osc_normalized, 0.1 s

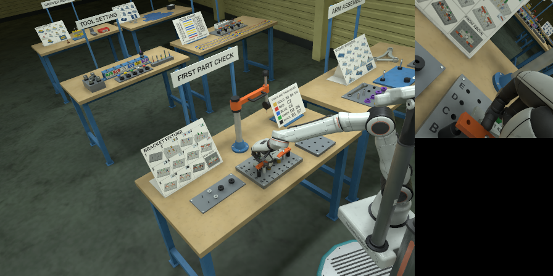R 497 448 86, 9 -14 -99, 92 39 3, 6, tips 25 45 155, 26 83 157, 9 64 89, -14 61 80, -31 59 72. Base. Camera -709 918 1211, 81 -13 -57, -25 -96 -14

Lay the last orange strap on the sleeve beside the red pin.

[0.002, 0.003, -0.013, 0.000, 0.000, 0.000, 1.00, 0.000, 0.000, 0.000, 0.000, 0.000, 0.000, 0.000, 0.000, 0.000, 0.000, 0.000, 0.000, 0.000, 0.000, 0.000, 0.000, 0.000, 0.000]
